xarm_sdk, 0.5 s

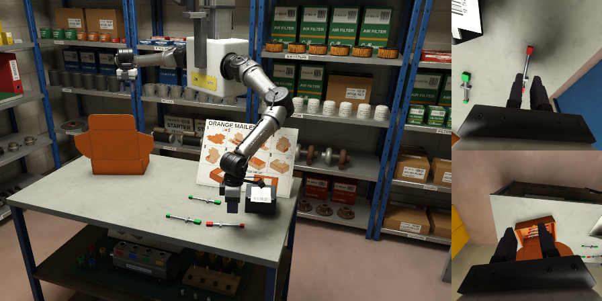R 371 -274 339, 0 0 -100, -71 71 0, 40. L 462 628 83, 0 -1 -100, 71 70 -1, 17. Base. Camera 1208 1398 759, -62 -68 -39, -74 67 2
right.set_servo_cartesian([370.9, -274.3, 338.7, -180.0, 0.0, -134.9])
right.set_gripper_position(359)
left.set_servo_cartesian([461.7, 627.7, 82.8, -179.6, 0.1, 134.5])
left.set_gripper_position(151)
base.move(0.0, 0.0, 0.0)

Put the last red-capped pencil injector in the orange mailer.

right.set_servo_cartesian([370.6, -273.7, 338.4, -180.0, 0.0, -134.9])
left.set_servo_cartesian([469.4, 627.9, 15.9, -179.7, 0.0, 134.5])
left.set_gripper_position(250)
